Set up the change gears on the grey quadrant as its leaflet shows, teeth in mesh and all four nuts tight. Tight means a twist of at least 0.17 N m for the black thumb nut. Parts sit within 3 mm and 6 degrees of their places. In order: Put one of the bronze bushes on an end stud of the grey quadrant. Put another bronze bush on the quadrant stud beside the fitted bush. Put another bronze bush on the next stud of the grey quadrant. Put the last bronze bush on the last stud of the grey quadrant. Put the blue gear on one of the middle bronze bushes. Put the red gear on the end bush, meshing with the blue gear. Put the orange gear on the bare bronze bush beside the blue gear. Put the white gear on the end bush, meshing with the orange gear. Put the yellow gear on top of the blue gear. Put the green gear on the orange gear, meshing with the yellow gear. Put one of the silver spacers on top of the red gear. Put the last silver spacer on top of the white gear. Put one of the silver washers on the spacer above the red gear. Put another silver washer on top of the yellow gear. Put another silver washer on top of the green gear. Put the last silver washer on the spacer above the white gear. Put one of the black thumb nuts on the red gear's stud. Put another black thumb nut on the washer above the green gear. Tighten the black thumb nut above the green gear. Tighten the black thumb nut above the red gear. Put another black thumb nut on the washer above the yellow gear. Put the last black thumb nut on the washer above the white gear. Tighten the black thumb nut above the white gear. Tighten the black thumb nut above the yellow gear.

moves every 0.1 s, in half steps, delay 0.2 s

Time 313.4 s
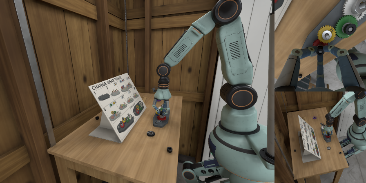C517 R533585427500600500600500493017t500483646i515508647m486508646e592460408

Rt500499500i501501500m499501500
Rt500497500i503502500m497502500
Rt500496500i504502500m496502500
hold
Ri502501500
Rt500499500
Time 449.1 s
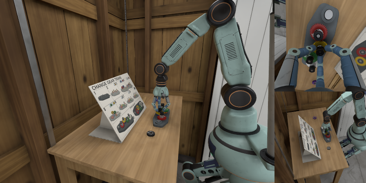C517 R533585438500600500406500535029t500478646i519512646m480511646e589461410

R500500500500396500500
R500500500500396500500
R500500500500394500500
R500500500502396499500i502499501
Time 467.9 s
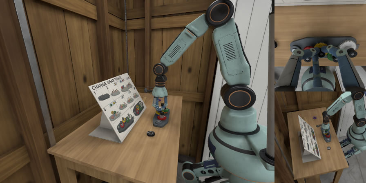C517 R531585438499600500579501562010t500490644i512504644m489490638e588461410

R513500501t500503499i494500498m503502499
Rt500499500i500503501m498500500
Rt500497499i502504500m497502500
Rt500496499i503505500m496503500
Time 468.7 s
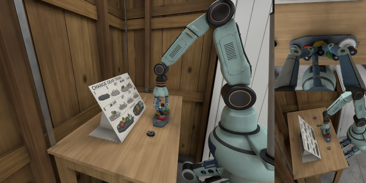C517 R533585438500600499579500561024t500480645i520507645m482494640e588461410

R500498500t500500501i499502501m500508502
R500494500
R500482500
R500466500m501500500
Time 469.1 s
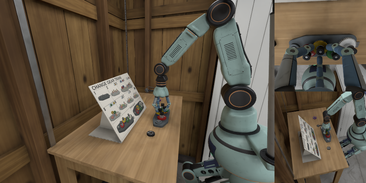C517 R533585438500600499579500562037t500474647i523513647m477512647e589461410

R502446499
R502430499
R502418499
R502412499
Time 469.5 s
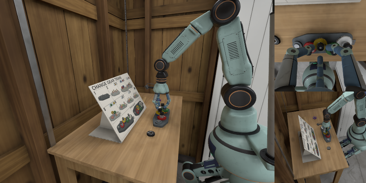C517 R533576438500600500579500562035t500474647i522513647m478513646e596459407

R503414501
R503422501
R502442499
R500460500
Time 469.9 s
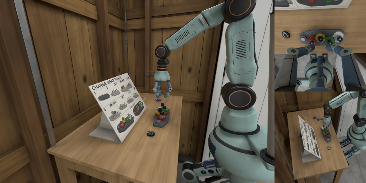C517 R533557438500600500579500562035t500474647i522513647m478513646e605457402

R500480500
R500492500
hold
hold
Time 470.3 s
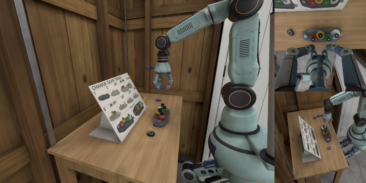C517 R534549438500600500579500562035t500474647i522513647m478513646e607457401

hold
hold
hold
hold
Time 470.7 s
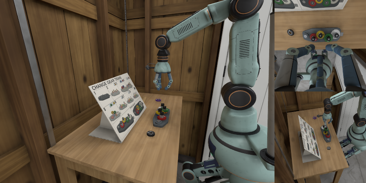C517 R534549438500600500579500562035t500474647i522513647m478513646e607457401

hold
hold
hold
hold
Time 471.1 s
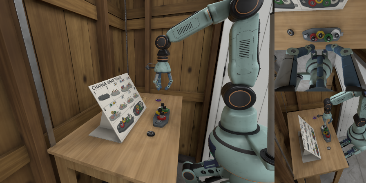C517 R534549438500600499579500562035t500474647i522513647m478513646e607457401

done
